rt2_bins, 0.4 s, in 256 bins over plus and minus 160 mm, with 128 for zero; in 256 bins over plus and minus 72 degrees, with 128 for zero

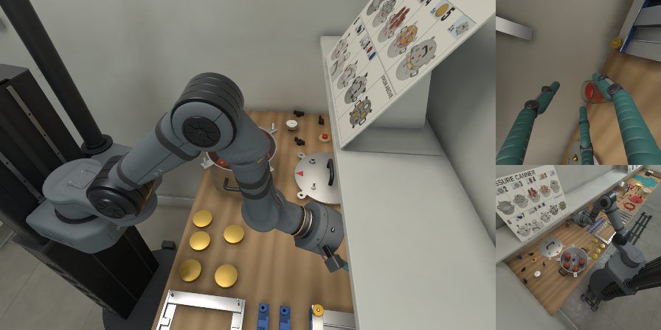R 756 117 124, 85 22 -47, -2 -90 -44, 80. Base. Camera 597 -248 712, -27 65 -72, 94 34 -4

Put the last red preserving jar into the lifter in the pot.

0 133 129 121 128 128 128 94 128 128 128
